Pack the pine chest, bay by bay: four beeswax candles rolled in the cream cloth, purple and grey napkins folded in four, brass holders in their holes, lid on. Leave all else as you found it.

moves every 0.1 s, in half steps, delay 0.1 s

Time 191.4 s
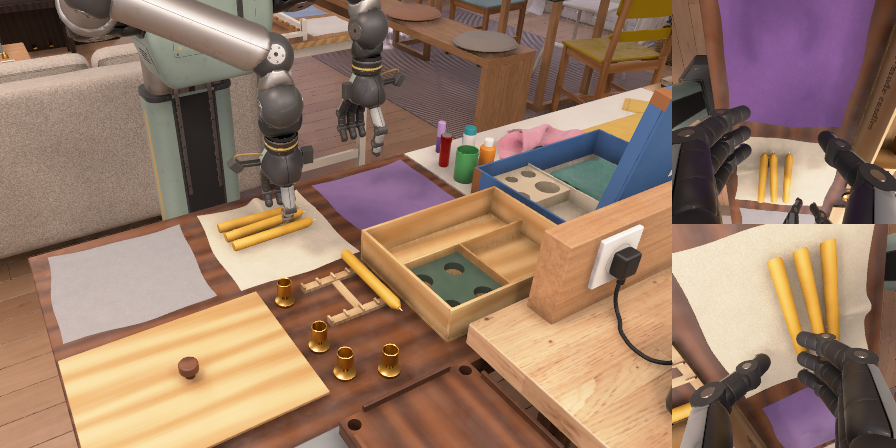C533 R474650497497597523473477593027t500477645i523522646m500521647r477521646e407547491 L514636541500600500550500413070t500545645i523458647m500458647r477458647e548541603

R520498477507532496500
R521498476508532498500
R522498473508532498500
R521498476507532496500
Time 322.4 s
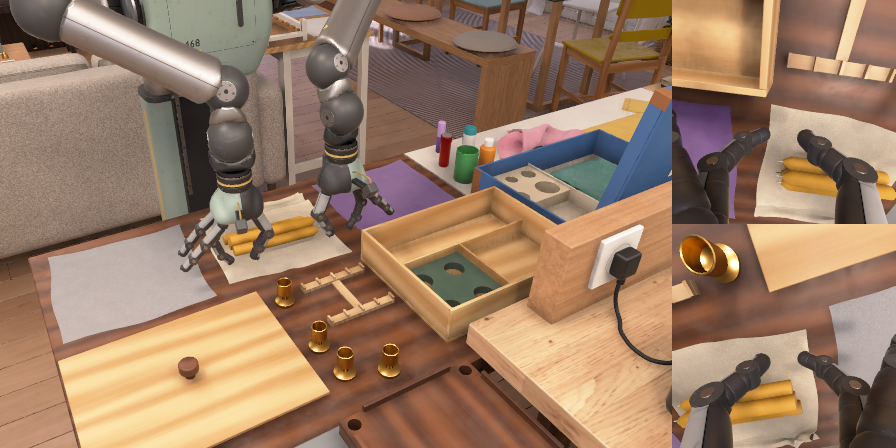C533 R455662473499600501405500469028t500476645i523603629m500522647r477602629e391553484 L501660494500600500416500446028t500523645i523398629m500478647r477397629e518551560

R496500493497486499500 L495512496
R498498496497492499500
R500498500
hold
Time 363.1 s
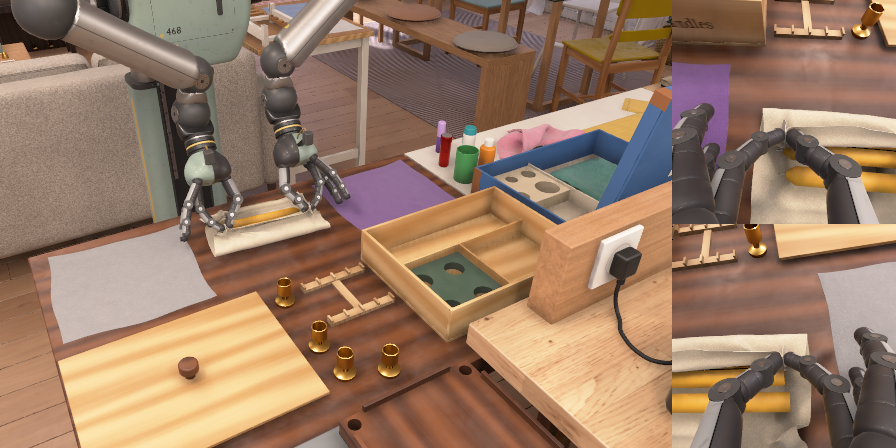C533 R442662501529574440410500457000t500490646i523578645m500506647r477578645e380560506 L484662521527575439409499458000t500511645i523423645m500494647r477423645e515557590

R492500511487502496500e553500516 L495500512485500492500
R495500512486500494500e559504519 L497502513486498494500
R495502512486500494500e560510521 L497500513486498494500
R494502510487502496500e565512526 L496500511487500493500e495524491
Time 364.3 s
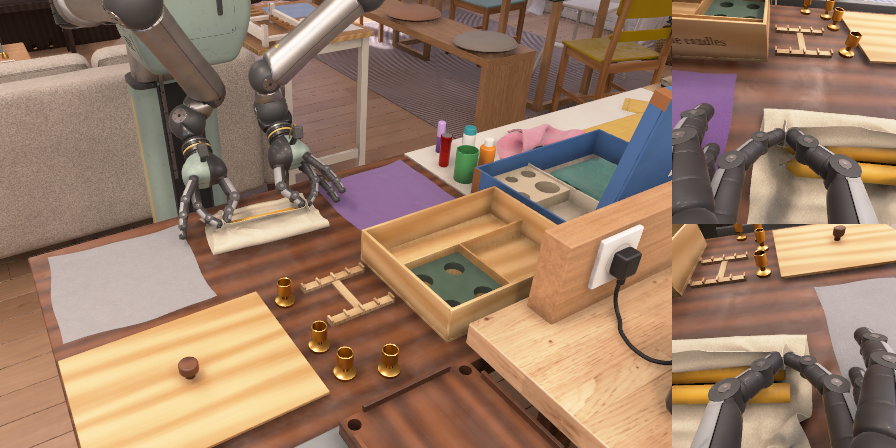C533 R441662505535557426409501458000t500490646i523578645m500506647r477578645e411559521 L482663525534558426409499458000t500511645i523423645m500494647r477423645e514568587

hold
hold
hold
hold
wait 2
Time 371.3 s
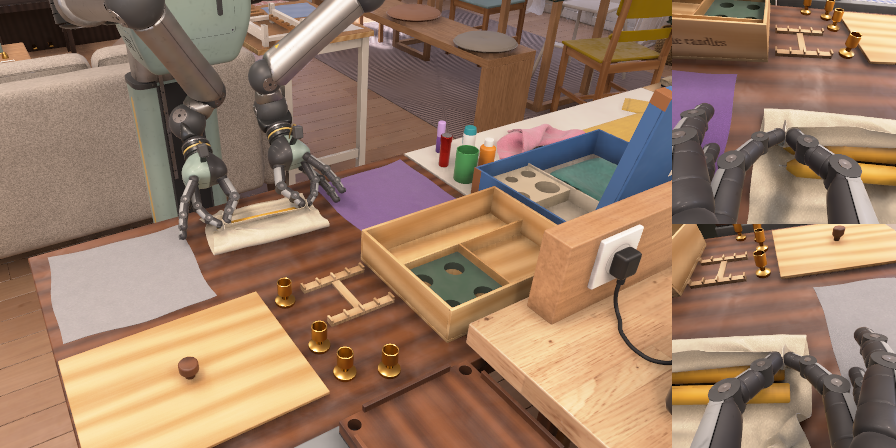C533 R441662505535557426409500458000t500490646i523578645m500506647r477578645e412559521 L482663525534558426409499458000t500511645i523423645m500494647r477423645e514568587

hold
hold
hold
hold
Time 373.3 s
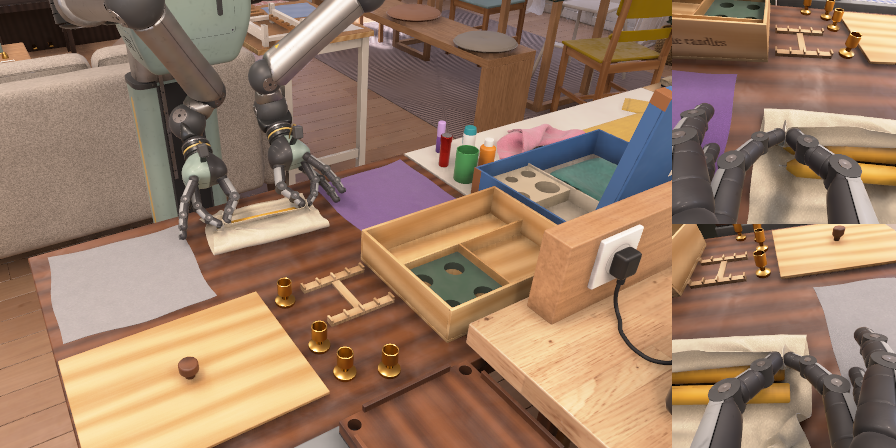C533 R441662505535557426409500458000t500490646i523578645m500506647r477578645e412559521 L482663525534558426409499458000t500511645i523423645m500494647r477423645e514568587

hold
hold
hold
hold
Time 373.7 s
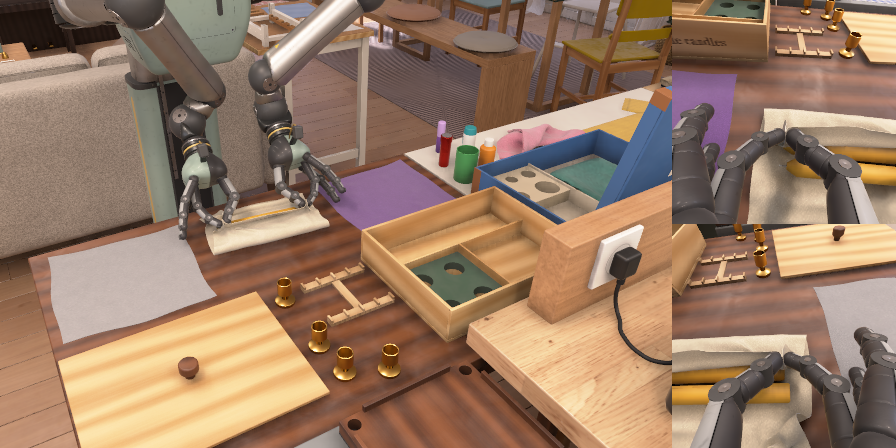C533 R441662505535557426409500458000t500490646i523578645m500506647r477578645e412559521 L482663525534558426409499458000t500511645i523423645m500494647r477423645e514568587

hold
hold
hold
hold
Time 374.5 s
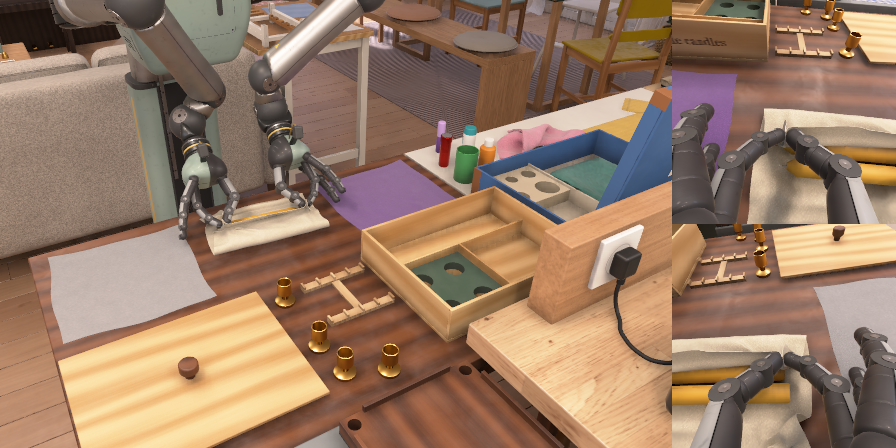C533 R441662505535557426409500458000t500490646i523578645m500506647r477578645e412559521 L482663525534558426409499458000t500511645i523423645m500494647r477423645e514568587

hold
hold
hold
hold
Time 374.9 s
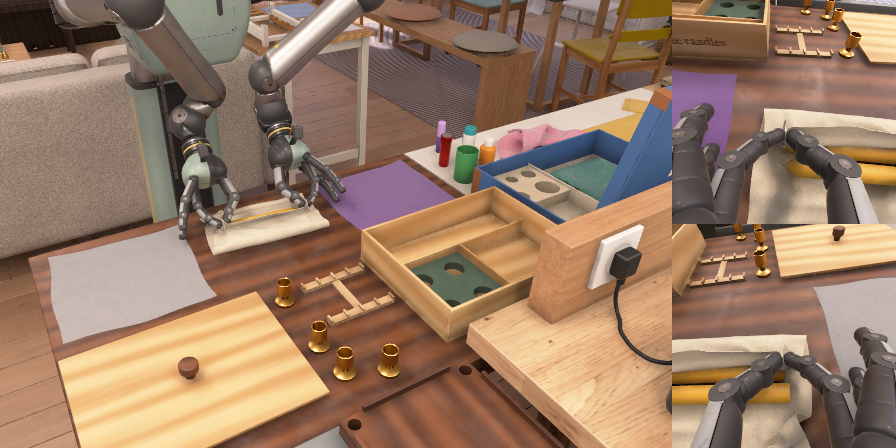C533 R441662505535557426409500458000t500490646i523578645m500506647r477578645e412559521 L482663525534558426409499458000t500511645i523423645m500494647r477423645e514568587

hold
hold
hold
hold
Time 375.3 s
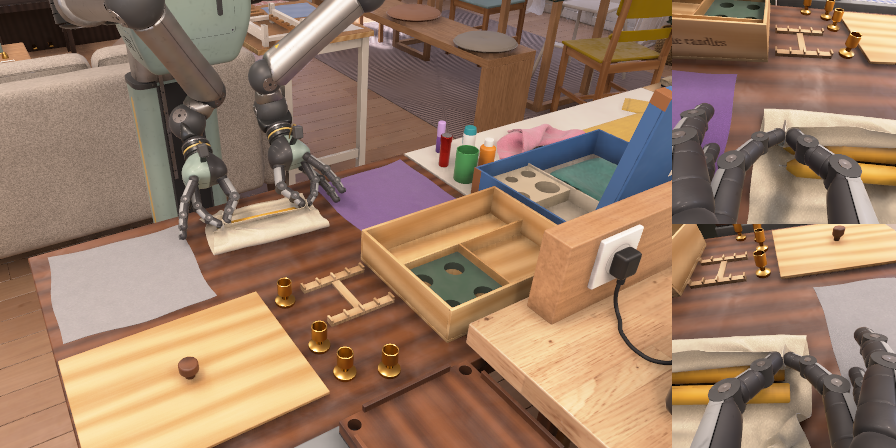C533 R441662505535557426409500458000t500490646i523578645m500506647r477578645e412559521 L482663525534558426409499458000t500511645i523423645m500494647r477423645e514568587

hold
hold
hold
hold
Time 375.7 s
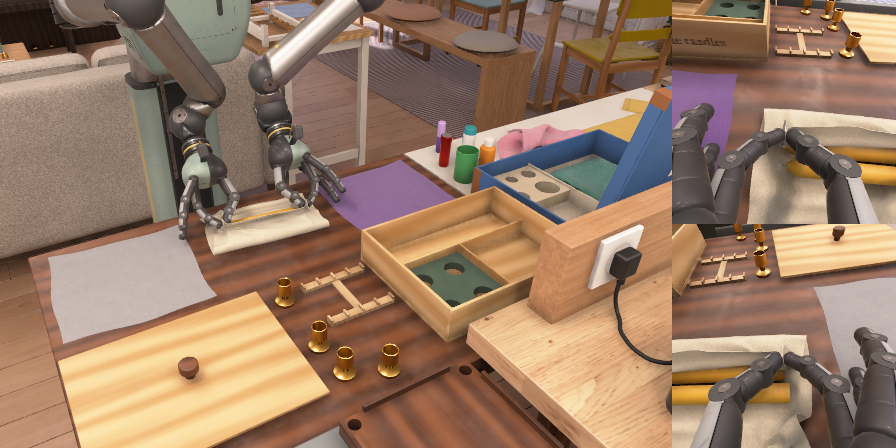C533 R441662505535557426409500458000t500490646i523578645m500506647r477578645e412559521 L482663525534558426409499458000t500511645i523423645m500494647r477423645e514568587

hold
hold
hold
hold
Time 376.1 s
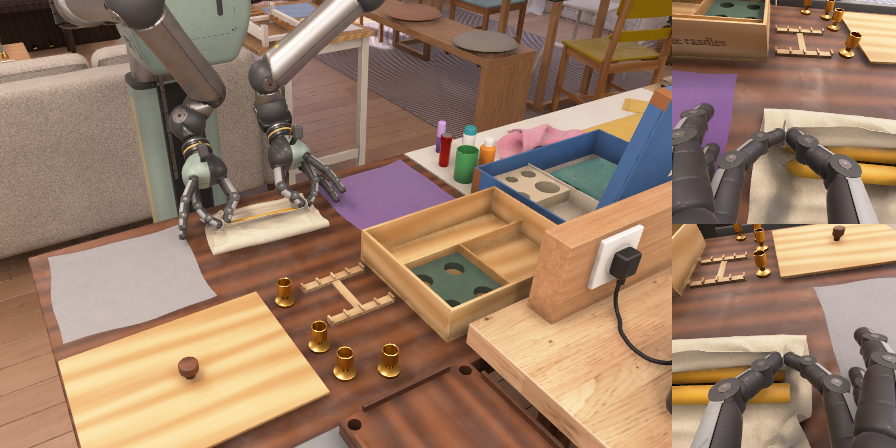C533 R441662505535557426409500458000t500490646i523578645m500506647r477578645e412559521 L482663525534558426409499458000t500511645i523423645m500494647r477423645e514568587

hold
hold
hold
hold
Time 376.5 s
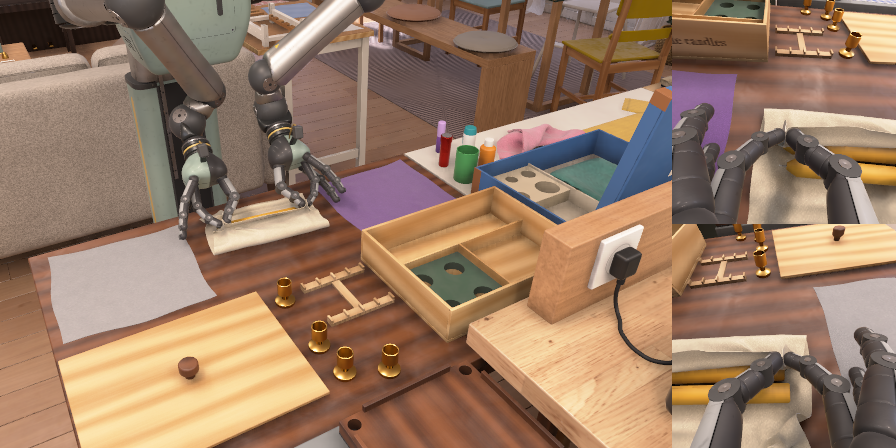C533 R441662505535557426409500458000t500490646i523578645m500506647r477578645e412559521 L482663525534558426409499458000t500511645i523423645m500494647r477423645e514568587

hold
hold
hold
hold
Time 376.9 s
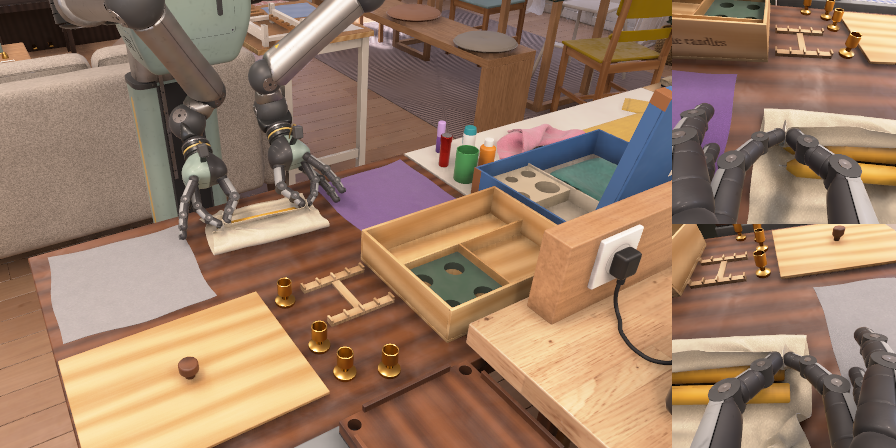C533 R441662505535557426409500458000t500490646i523578645m500506647r477578645e412559521 L482663525534558426409499458000t500511645i523423645m500494647r477423645e514568587

hold
hold
hold
hold
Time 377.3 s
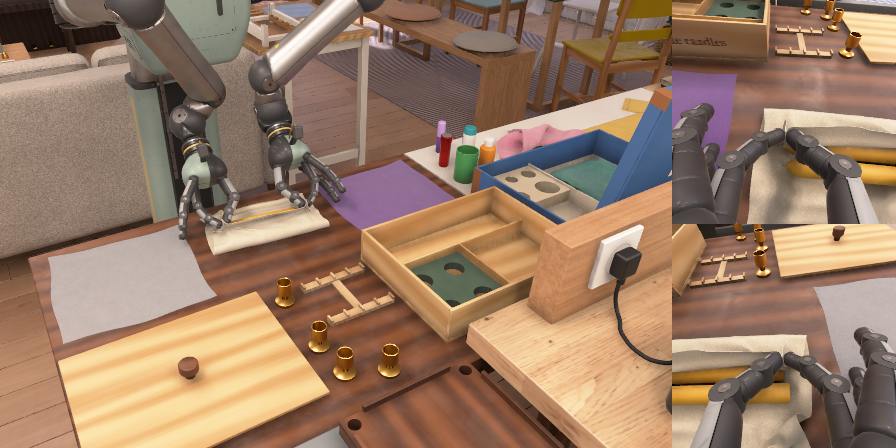C533 R441662505535557426409500458000t500490646i523578645m500506647r477578645e412559521 L482663525534558426409499458000t500511645i523423645m500494647r477423645e514568587

hold
hold
hold
hold
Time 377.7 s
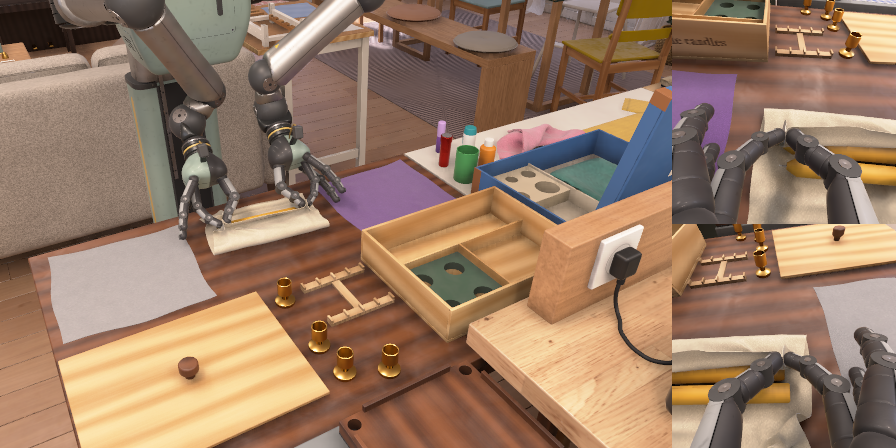C533 R441662505535557426409500458000t500490646i523578645m500506647r477578645e412559521 L482663525534558426409499458000t500511645i523423645m500494647r477423645e514568587

hold
hold
hold
hold
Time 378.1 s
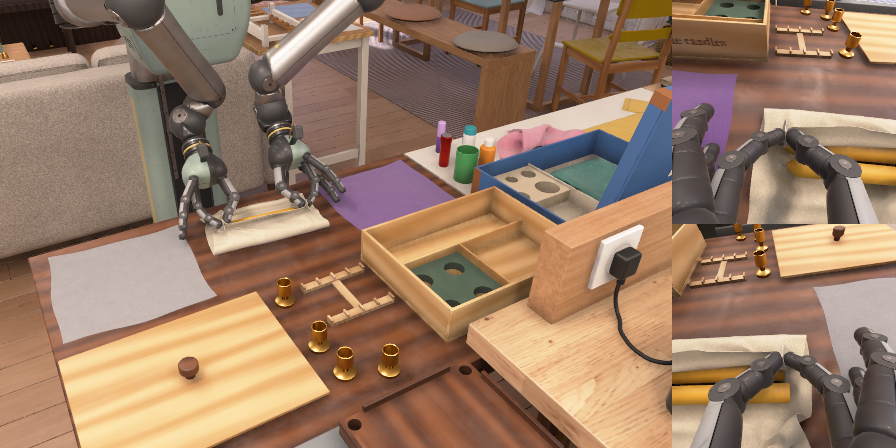C533 R441662505535557426409500458000t500490646i523578645m500506647r477578645e412559521 L482663525534558426409499458000t500511645i523423645m500494647r477423645e514568587

hold
hold
hold
hold
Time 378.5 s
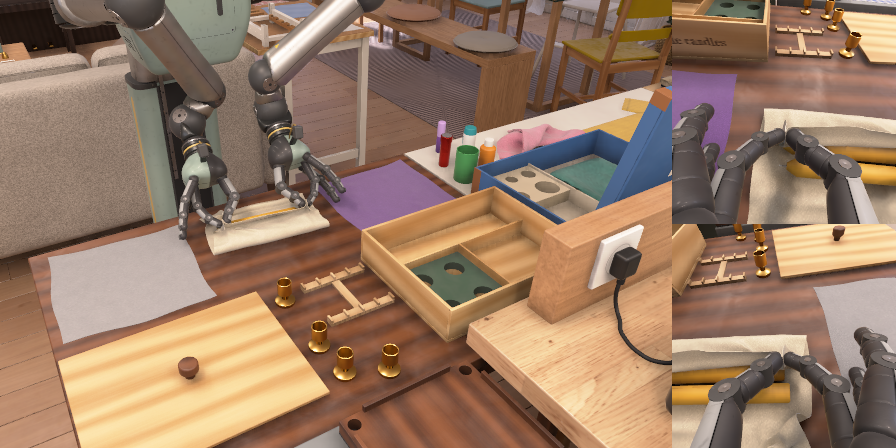C533 R441662505535557426409500458000t500490646i523578645m500506647r477578645e412559521 L482663525534558426409499458000t500511645i523423645m500494647r477423645e514568587

hold
hold
hold
hold
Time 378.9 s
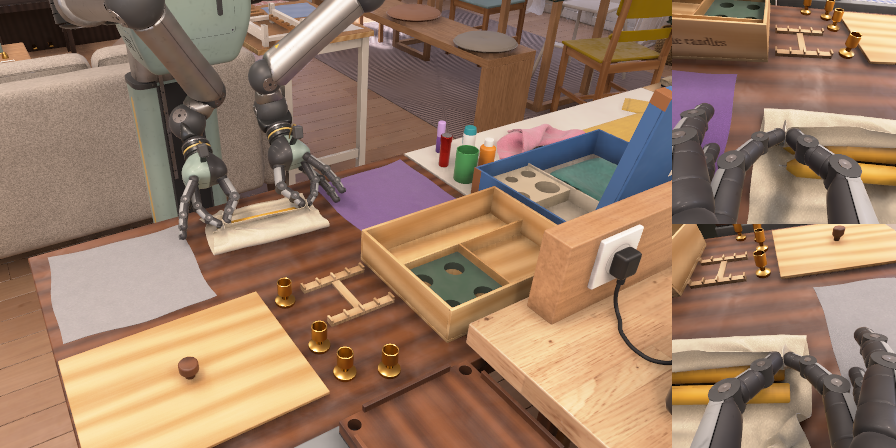C533 R441662505535557426409500458000t500490646i523578645m500506647r477578645e412559521 L482663525534558426409499458000t500511645i523423645m500494647r477423645e514568587

hold
hold
hold
hold
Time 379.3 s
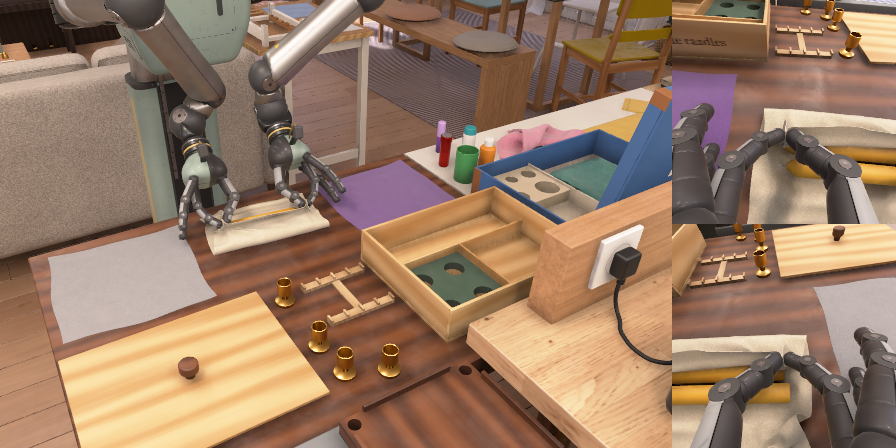C533 R441662505535557426409500458000t500490646i523578645m500506647r477578645e412559521 L482663525534558426409499458000t500511645i523423645m500494647r477423645e514568587

hold
hold
hold
hold
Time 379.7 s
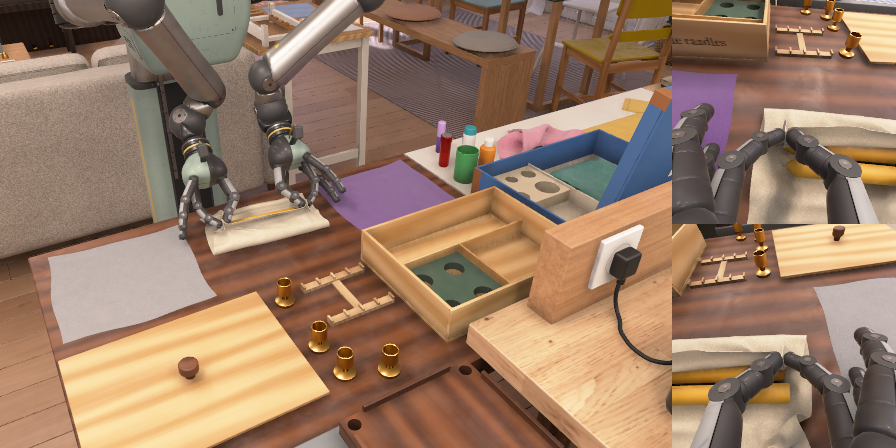C533 R441662505535557426409500458000t500490646i523578645m500506647r477578645e412559521 L482663525534558426409499458000t500511645i523423645m500494647r477423645e514568587

hold
hold
hold
hold
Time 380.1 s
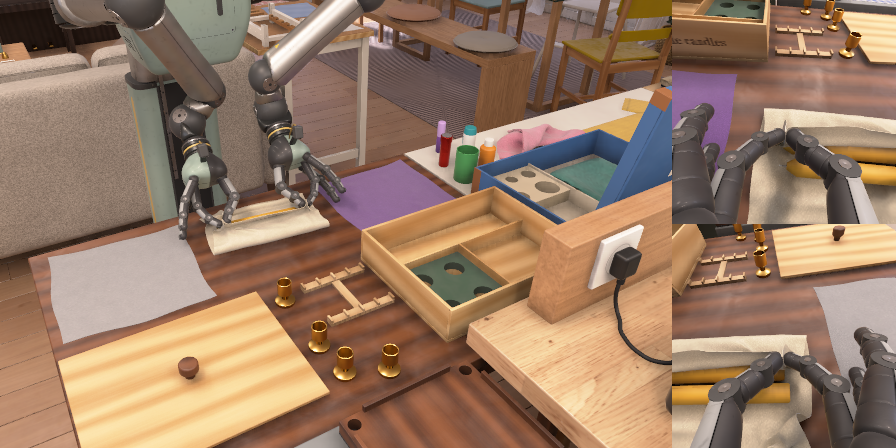C533 R441662505535557426409500458000t500490646i523578645m500506647r477578645e412559521 L482663525534558426409499458000t500511645i523423645m500494647r477423645e514568587

hold
hold
hold
hold
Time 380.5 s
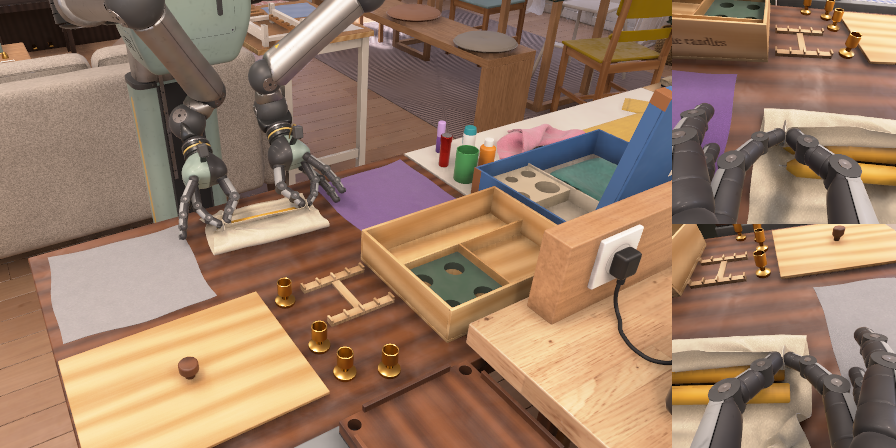C533 R441662505535557426409500458000t500490646i523578645m500506647r477578645e412559521 L482663525534558426409499458000t500511645i523423645m500494647r477423645e514568587

hold
hold
hold
hold
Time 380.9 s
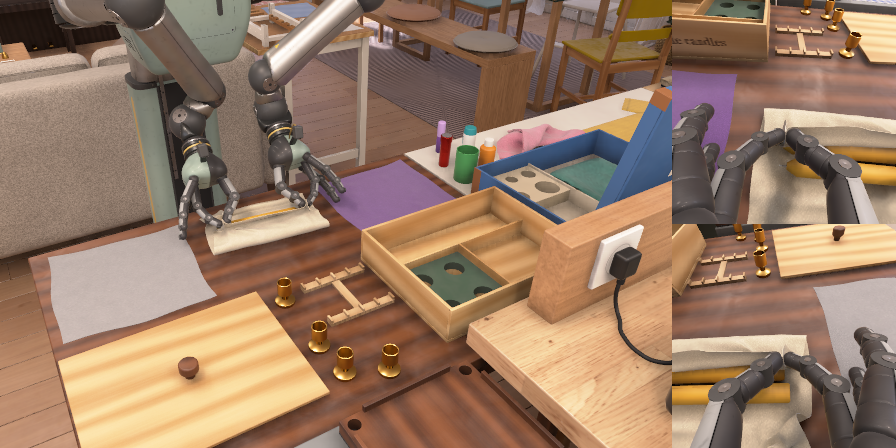C533 R441662505535557426409500458000t500490646i523578645m500506647r477578645e412559521 L482663525534558426409499458000t500511645i523423645m500494647r477423645e514568587

hold
hold
hold
hold
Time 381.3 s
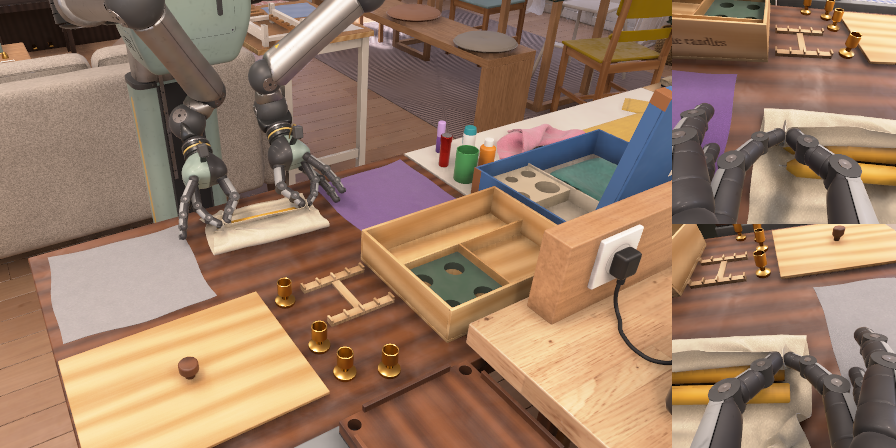C533 R441662505535557426409500458000t500490646i523578645m500506647r477578645e412559521 L482663525534558426409499458000t500511645i523423645m500494647r477423645e514568587

hold
hold
hold
hold
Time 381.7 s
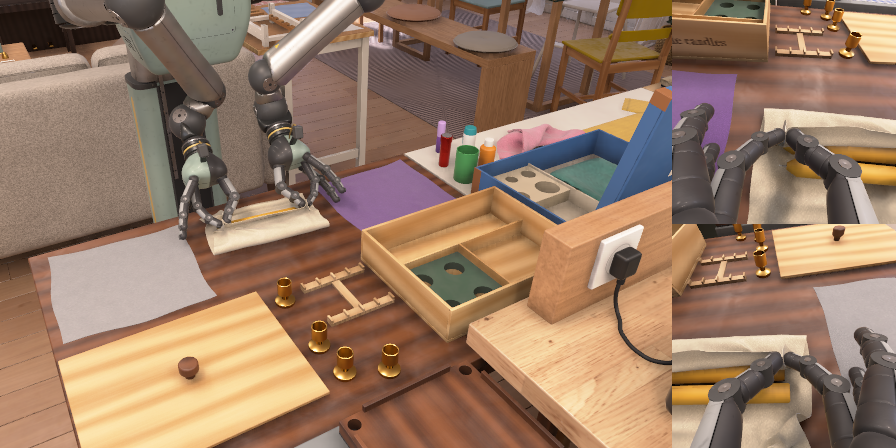C533 R441662505535557426409500458000t500490646i523578645m500506647r477578645e412559521 L482663525534558426409499458000t500511645i523423645m500494647r477423645e514568587

hold
hold
hold
hold
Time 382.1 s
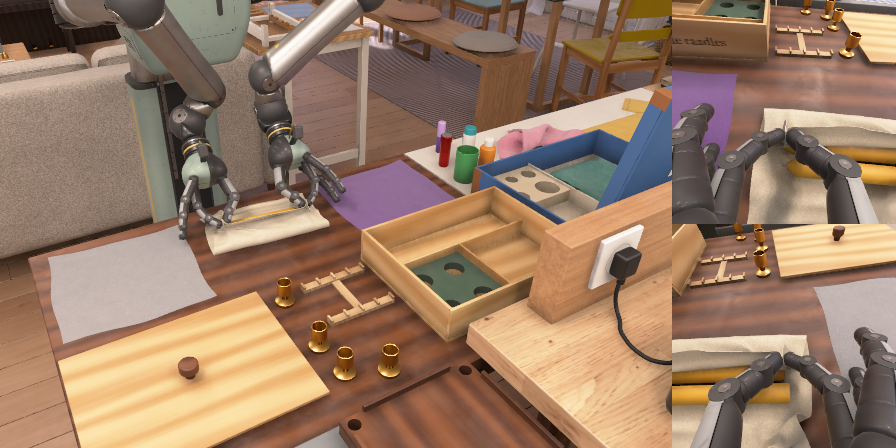C533 R441662505535557426409500458000t500490646i523578645m500506647r477578645e412559521 L482663525534558426409499458000t500511645i523423645m500494647r477423645e514568587

hold
hold
hold
hold
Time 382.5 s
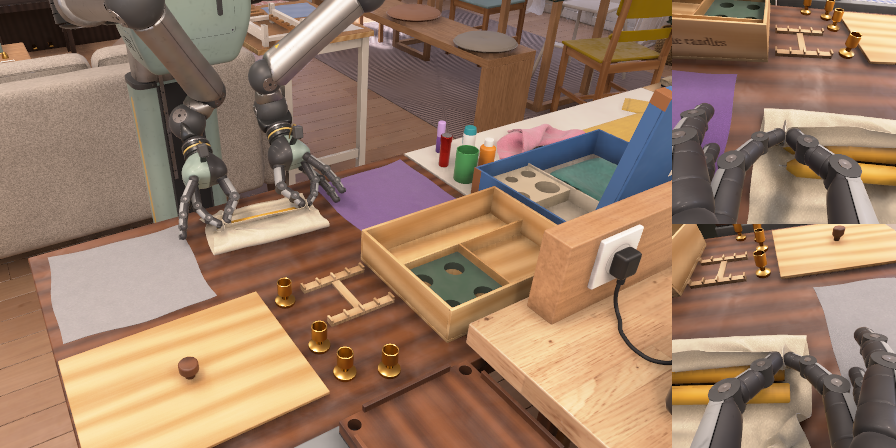C533 R441662505535557426409500458000t500490646i523578645m500506647r477578645e412559521 L482663525534558426409499458000t500511645i523423645m500494647r477423645e514568587

hold
hold
hold
hold
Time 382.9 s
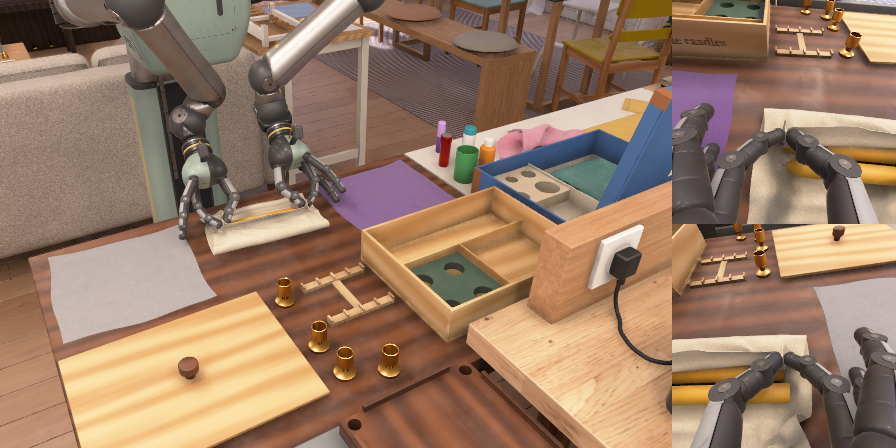C533 R441662505535557426409500458000t500490646i523578645m500506647r477578645e412559521 L482663525534558426409499458000t500511645i523423645m500494647r477423645e514568587

R491502505t500515493i500501499m500480489r500501499e504498503 L502500508499500498500t500486494i500498499m500518490r500498499
R487502505t500507496i500510495m500490494r500510495e508496507 L502500513t500494496i500490495m500509494r500490495
R488502504t500495498i500514492m500505498r500516491 L503500510t500504499i500483491m500495499r500483491
R492500502t500491499i500519489m500512499r500519488 Lt500509499i500481488m500487500r500481488
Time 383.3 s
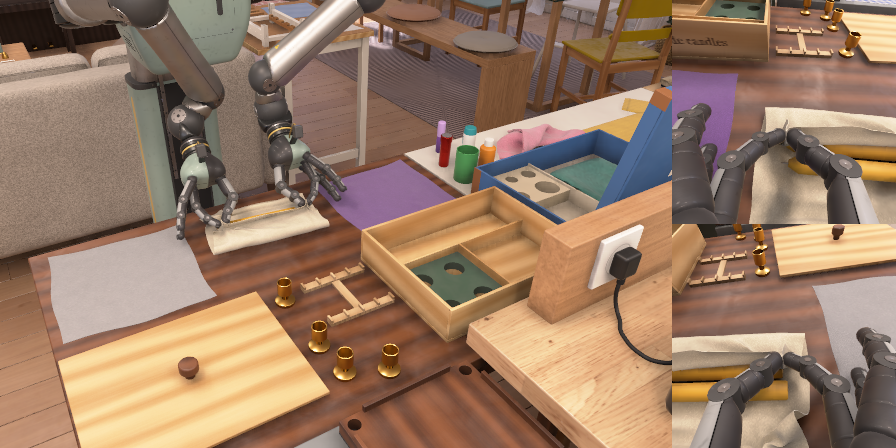C533 R440663505535557426410501457000t500489646i523582643m500506647r477582643e413559523 L483663526534557425409500458000t500512646i523418643m500495646r477418643e514569587

Rt500491499i500514491m500515501r500516489 Lt500508499i500485489m500484501r500485489
Ri500511492m500511501 Li500489492m500489501r500489491
Rt500496500i500506495m500504501r500506495 Lt500503500m500496500
Rt500499500
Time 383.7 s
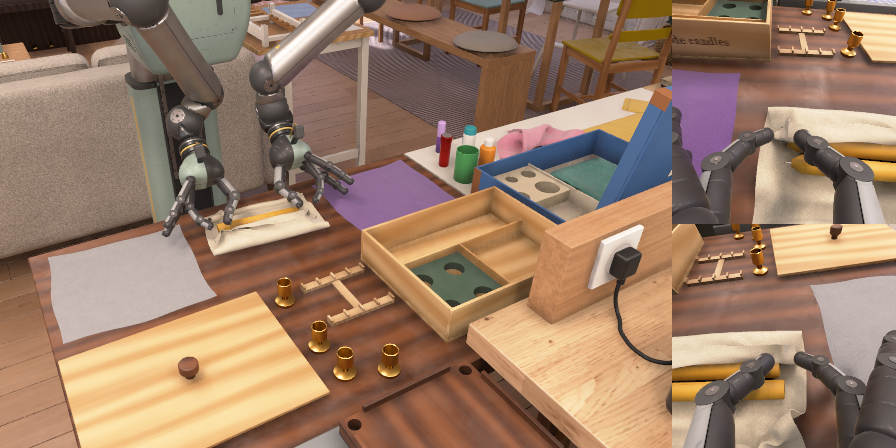C533 R439663505535557426409500458021t500480645i523599633m500519646r477601631e413559523 L483663526535557426409500458021t500520645i523400631m500481646r477399631e514569587

L495498503r500499499
hold
hold
hold
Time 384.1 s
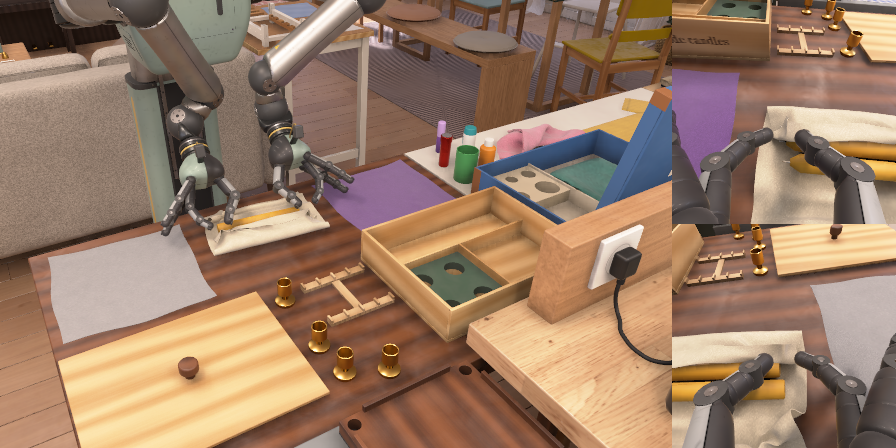C533 R439663505535557426409500458021t500480645i523602630m500519647r477602629e413559523 L483663526535557426409500458022t500520645i523398629m500481646r477398629e514569587

hold
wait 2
R497500504e505496504 L497498504
R496500506e513492512 L496498505
R496498511e517494516 L494498510
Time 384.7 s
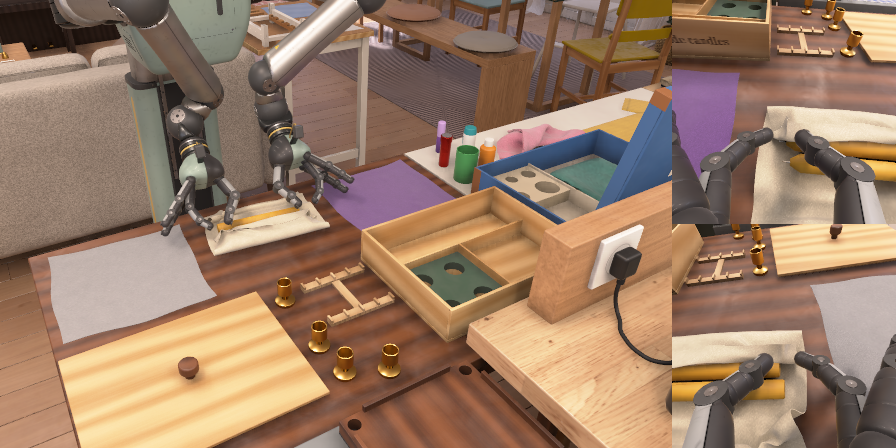C533 R439663505535557426409500458021t500480645i523602629m500519647r477602629e414559523 L483663526535557426409500458022t500520645i523398629m500481646r477398629e514569587

R494498514e516498514 L490498516
R491498518501500502500e514500513 L489498522
R490498521e517498516 L487498527
R492498515 L486500530e480514483
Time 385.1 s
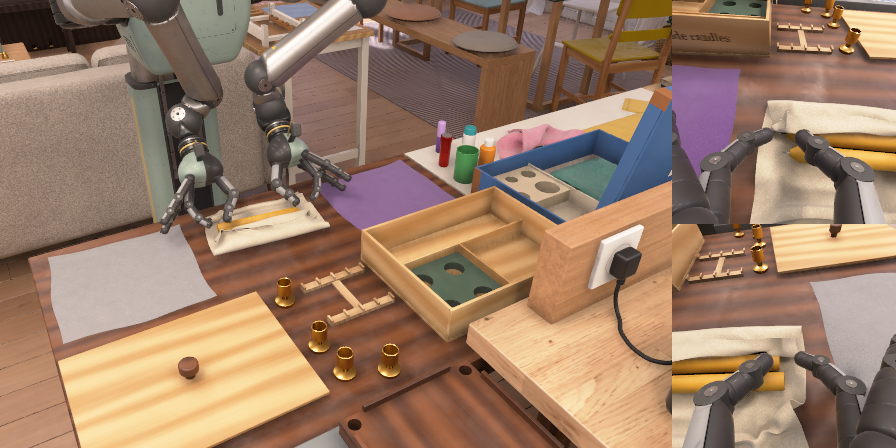C533 R438663507535558426409500458021t500480645i523602629m500519647r477602629e418558527 L481663529534557426409500458022t500520645i523398629m500481646r477398629e514572587

R496498506500500500500 L486500530e466502477
L490498516e475498481
Le489498496
L499500503
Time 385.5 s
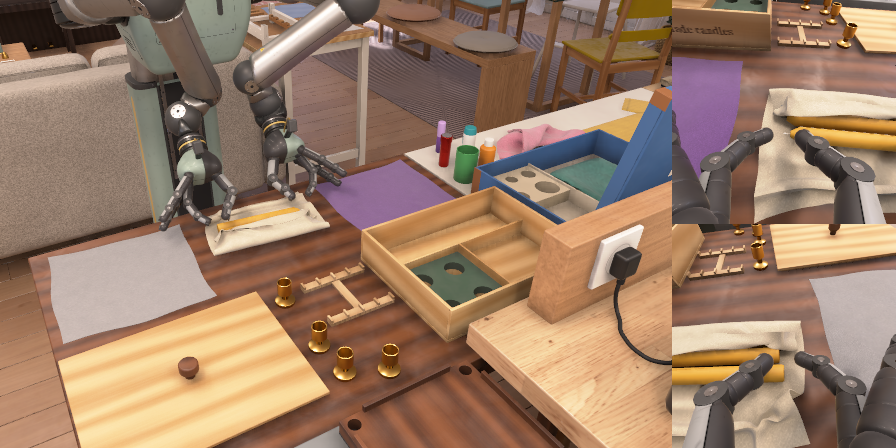C533 R437663509534558426409500458021t500480645i523602629m500519647r477602629e419558529 L479663534534557425409500458022t500520645i523398629m500481646r477398629e509574583

hold
Rt500502500m500498500 Lt500499500
Rt500501500 L496496502503500501500t500496500m500504500e502484499
R498496501503500501500t500504499i500499500m500493498r500499501 L498496501e500476500
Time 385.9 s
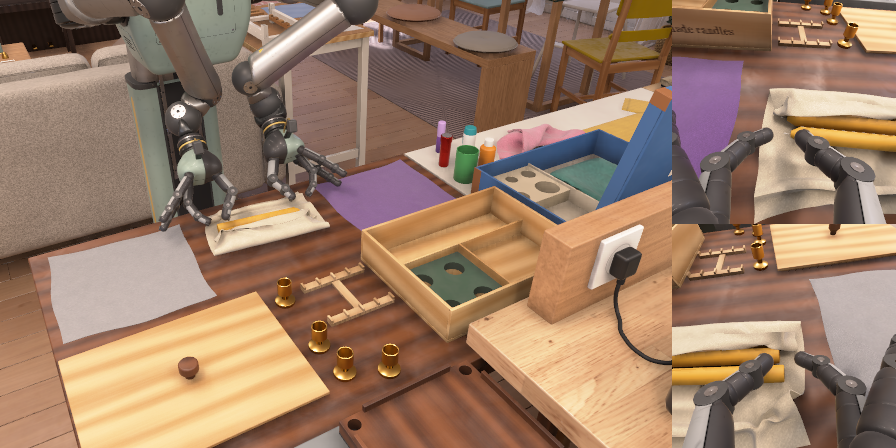C533 R437663509534558426409500458021t500480645i523602629m500518647r477602629e419558529 L479663534534557425409500458022t500520645i523398629m500481646r477398629e508574583

R499494498509500504500t500501500i500500499m500498500r500501500 L502492499508498503500t500499500m500501500
R499490494515502508500t500501500i500501499m500498500 L503490496514498506500t500497499i500501501m500505499r500501501
R502486490523502511500t500505498i500499501m500492497r500497502e382450435 L504484491522498511500t500499500i500499500m500500501r500499500
R505482488529502512500t500501500i500501500m500499500r500499500e355464426 L505482488527496513500t500498499i500500501m500503499r500500501
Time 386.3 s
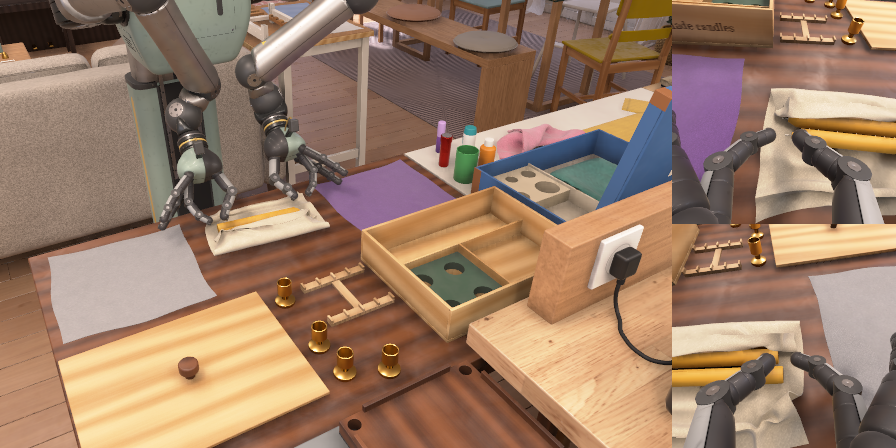C533 R437662508532564430409499459015t500482645i523602629m500515646r477603629e411552523 L480663533534562430410500457016t500517645i523398629m500484646r477398629e511568585

R507480487533502512500t500501500m500498500r500501499e353486436 L505480484531496516500t500493498i500504503m500509497r500504504
R508482485533502512500t500504499i500497503m500494498r500502498e371508449 L504482482531496518500t500501501i500501500m500501500r500501501
R509484487532506511500t500500501i500500499m500503501r500504496e407520467 L506482481529494517500t500497499i500501501m500506498r500501501
R510488488529512508500e449512483 L507486483526490516500t500502501i500497498m500495502r500498498
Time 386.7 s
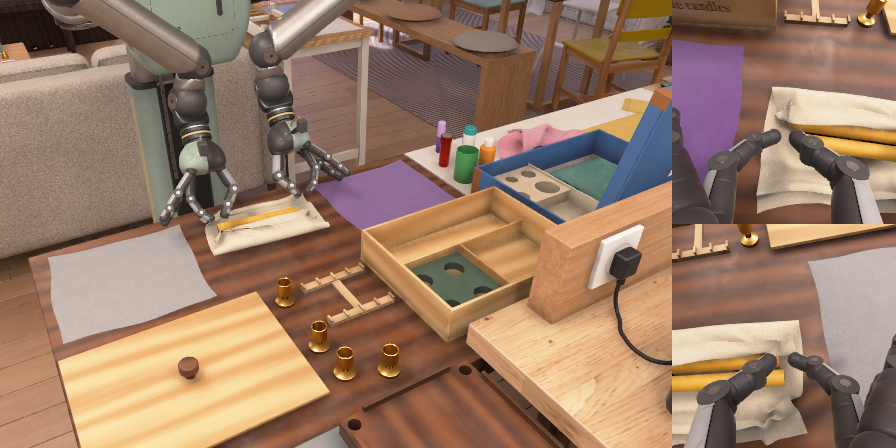C533 R439659505523581446408500461009t500484644i523602629m500511646r477599633e383548510 L481659530528580446411500454006t500514644i523400631m500490645r477400631e517559592

R509490491525520505500r500504496 L506490486522482516500
R509494491520528503500i500504496 L503492487516474514500t500502501e482488487
R507496492519532502500i500504496 L500494487514470515500r500497497e475490481
R508496494519532502500i500504496 L501496484514470513500r500497497
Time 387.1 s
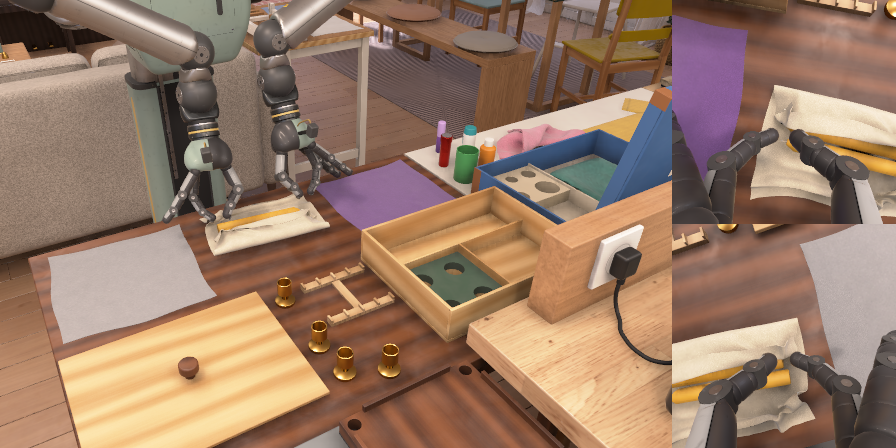C533 R440658503513591460403502475013t500484645i523599632m500514646r477598633e377549508 L482658527524590464418498442011t500515644i523397629m500486646r477400631e516556592

R508496494519532502500r500504496 L501496484514470513500
R511498495519530502500 L502498486514470513500
R511500495519532502500 L502498486514468513500
R511498495517530503500i500504496 L500500487514470513500e474500480
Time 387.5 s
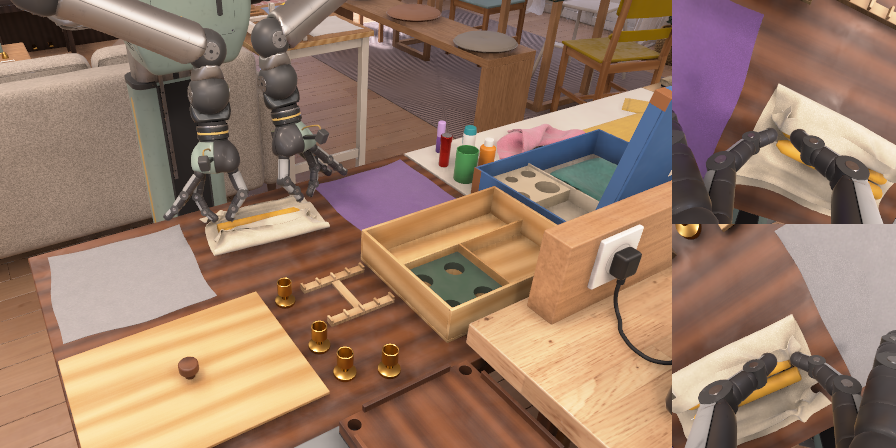C533 R442657501503596472400503500013t500483645i523599633m500514647r477598634e378551508 L483657523520596479435497424012t500516645i523397629m500486646r477400631e512557588

R511498495517530503500r500504496e517506503 L499500485512470514500e471494479
R509500495518532500500e517504503 L499498485511470512500e474504480
R509500495513534498500i500504496 L498500487508468512500e479516481
R508500498508536498500 L498500487505466509500e478508484
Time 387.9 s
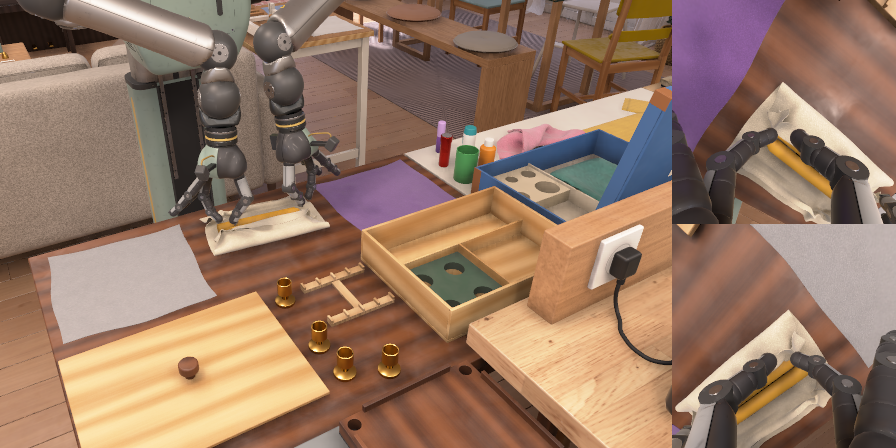C533 R444658500497599485403501524013t500483645i523598633m500514647r477597634e381552508 L483658520514599492454499411012t500516645i523397629m500486646r477400631e507557584

R509500500505536497500 L497500490503466505500e477500485
R507500501505534497500i500504496r500504497 L497500490503466505500e480502488
R507502501505536497500 L496502493501464506500e487516488
R509502500504536498500 L495502491501464506500e492530488
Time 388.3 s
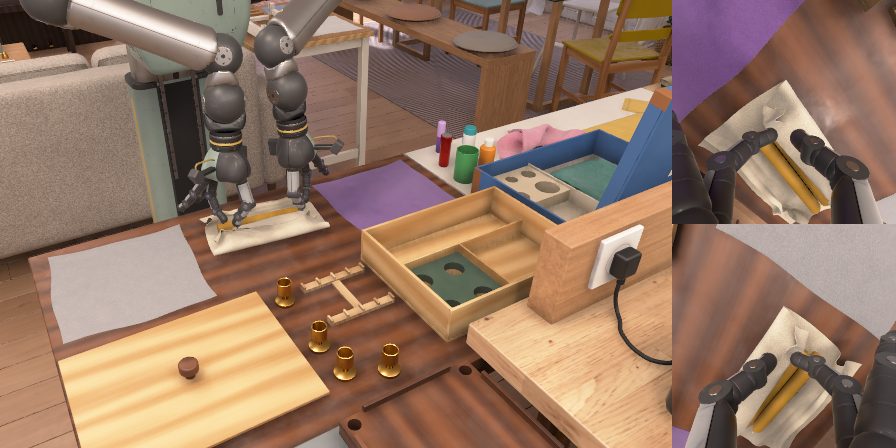C533 R446658499496600492413500549013t500483645i523598633m500514647r477597634e383555508 L482658517510600498479500402012t500516645i523397629m500486646r477400631e503558581

R509502500505536497500r500504496 L498502492501464506500e495534489
R510502502505536497500i500504496 L496504493501466506500e495534491
R507502501505536497500r500504497 L495504494501466506500e491522491
R507502501505536497500i500506494 L495502494501466506500e486512489
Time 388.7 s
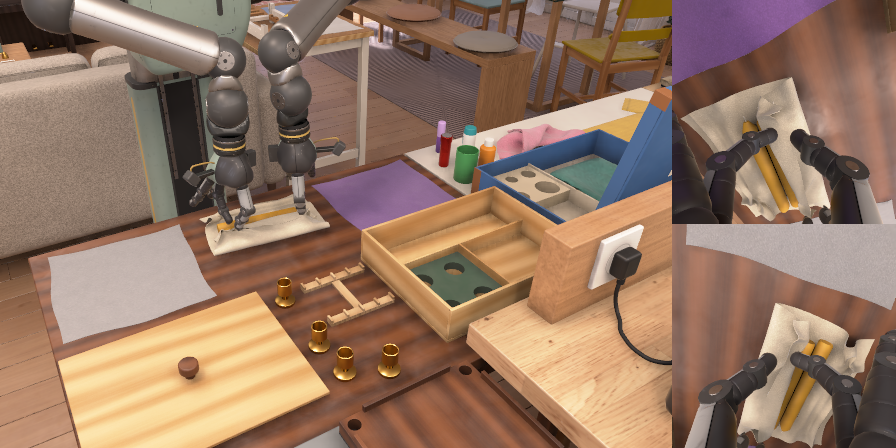C533 R448659499496600496427499569013t500483645i523598633m500514647r477600632e384558507 L481659515506600501503501400012t500516645i523397629m500486646r477400631e502564580

R505502502505536497500 L495502494503466505500e485500492
R508500503503532496500r500501499 L495502494503468505500e485500492
R506500504503526496500i500504496 L497500495500474504500e487500493
R505500502504520498500 L499500498499482503500
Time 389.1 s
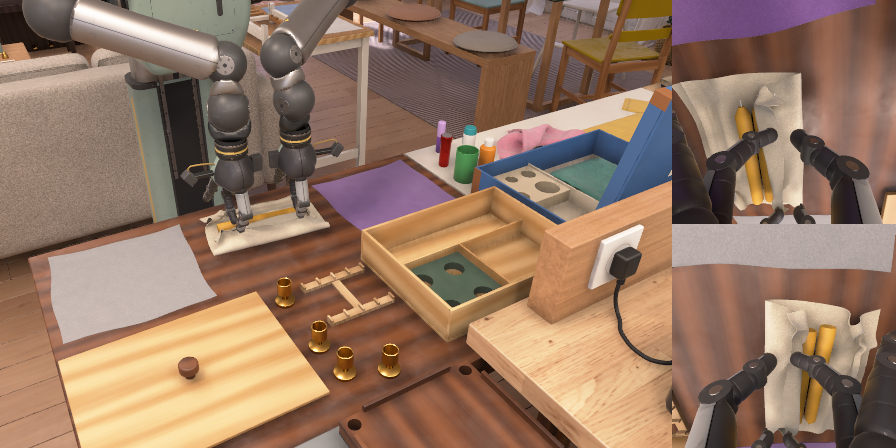C533 R450660499498600501451498587013t500483645i523599632m500514647r477603629e383561507 L480660513500600503531503405012t500516645i523397629m500486646r477400631e500565578

R503500501502512499500 L500500500501490502500
L499500503501494502500
hold
R499498503500500500500i500504496
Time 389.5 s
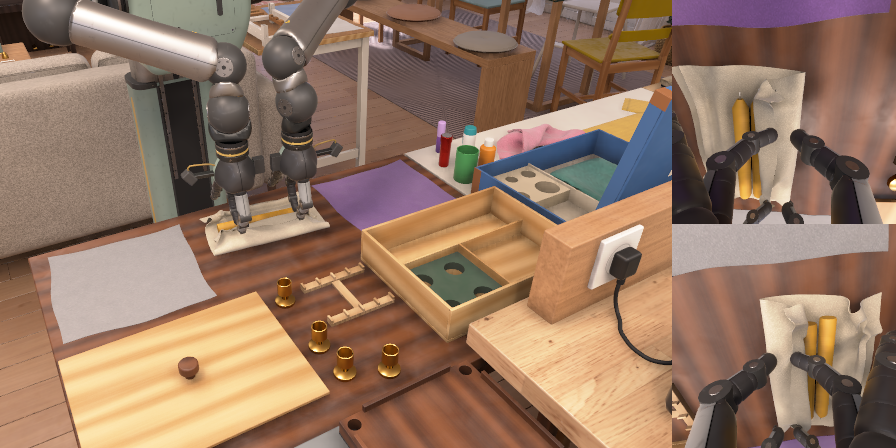C533 R450660499499600503460497592013t500483645i523598633m500514647r477602629e383562506 L480660512498600504540504408012t500516645i523397629m500486646r477400631e499565578

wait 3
Ri500504496
L502498504
hold
L502498504
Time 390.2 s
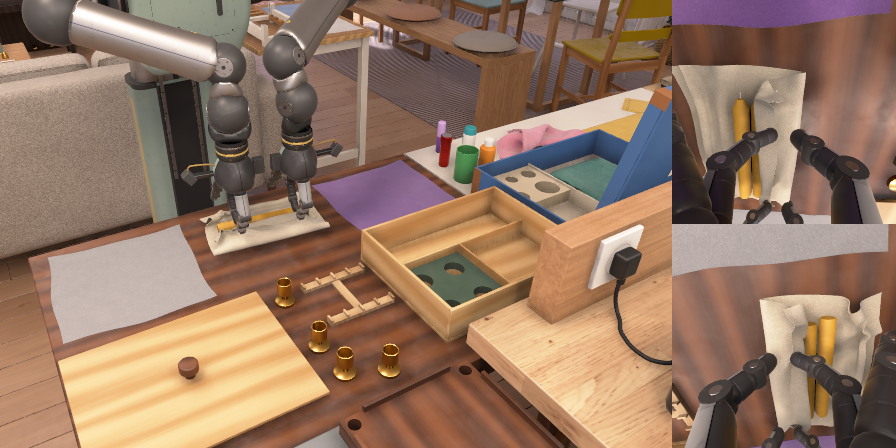C533 R450660499499600503460497592013t500483645i523598633m500514647r477602629e383562506 L480660512498600504540504408012t500516645i523397629m500486646r477400631e500565578

Ri500506494
hold
Ri500504496
Ri500504496 Le489486496
hold
Ri500504496 Le487484496
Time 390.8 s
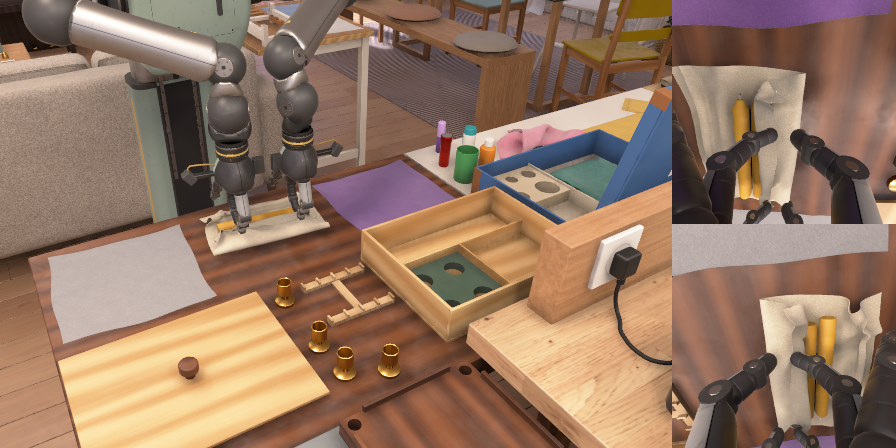C533 R450660499499600503460497592013t500483645i523598633m500514647r477602629e383562506 L480660512498600504540504408012t500516645i523397629m500486646r477400631e499563578

hold
R499500503 L501500502
R501504502501500502500 L500504504
R501508502503500501500i500504496 L500506504503500501500
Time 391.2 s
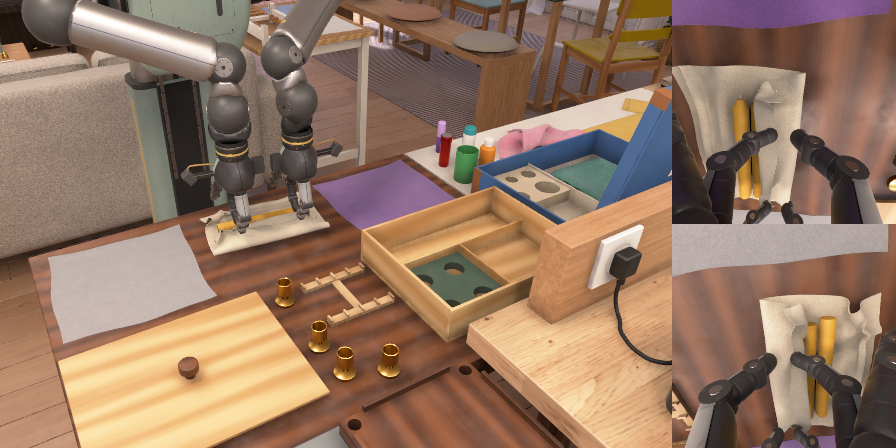C533 R450660499499600503460497592013t500483645i523598633m500514647r477602629e383562506 L480660512498600504540504408012t500516645i523397629m500486646r477400631e498561578

R501510502503500501500 L500510504
R499512503504500503500 L500512504503500501500e487504493
R499512503505500502500 L500512504504500503500e482500491
R499510503i500504496 L500508504e485502492
